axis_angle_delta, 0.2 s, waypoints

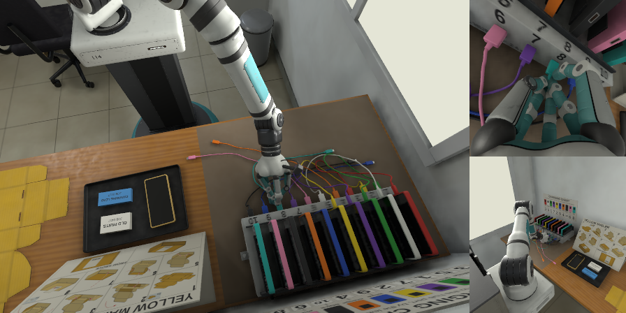R 652 409 841, 79 -5 -61, -26 -93 -26, 0, tips 0 -8 148, 25 -8 141, 7 -3 148, 3 8 149, -5 1 149. Base. Camera 798 266 1599, -38 6 -92, 19 98 -2

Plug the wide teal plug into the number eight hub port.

position: 0.4 0.1 0.2; rotation: 0.59 -0.78 0.23 0.2; gripper: 2.1; thumb: 0.0 1.8 -1.2; index: -0.3 0.1 0.0; middle: -2.0 -1.5 -1.6; ring: 1.0 -2.6 -1.7; little: 2.7 0.6 -1.7
base: 0.0 0.0 0.0
